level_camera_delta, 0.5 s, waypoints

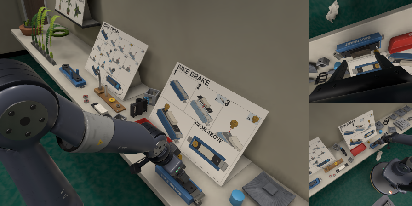R 105 607 507, 41 85 33, -63 0 78, 85. Base. Camera 702, 4 57 82, 100 -6 0

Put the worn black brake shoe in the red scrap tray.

R518536517500500500496 B500500500
